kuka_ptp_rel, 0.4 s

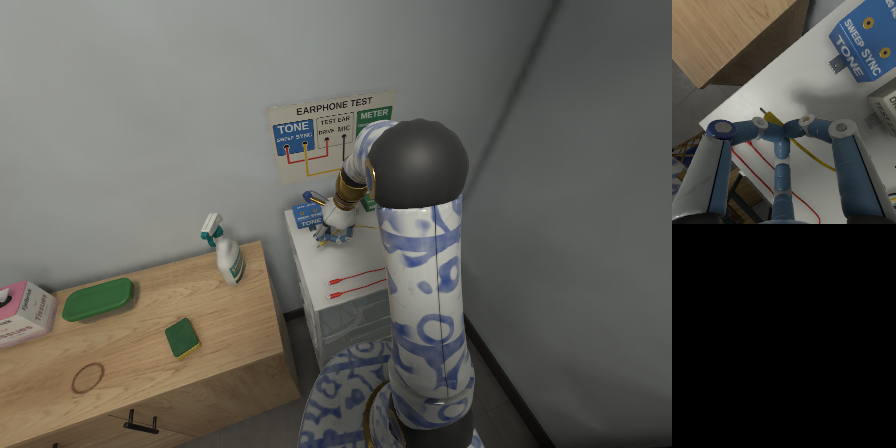R joints -12 24 -12 110 29 45 38, 506 83 88, 8 27 -96, 55 -82 -18, 1, tips 0 -8 130, 9 2 134, -9 3 133. Torso joints 550. Base. Head -9 48. Camera 17 139 692, 66 -10 -74, -16 -99 0

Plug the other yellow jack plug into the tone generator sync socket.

PTP_REL {A1 -4.05, A2 -4.08, A3 0.03, A4 2.74, A5 -5.50, A6 -11.45, A7 -3.29}
GRIP(0.0)
SET_index({index_x -0.9, index_y 0.0, index_z 0.2})
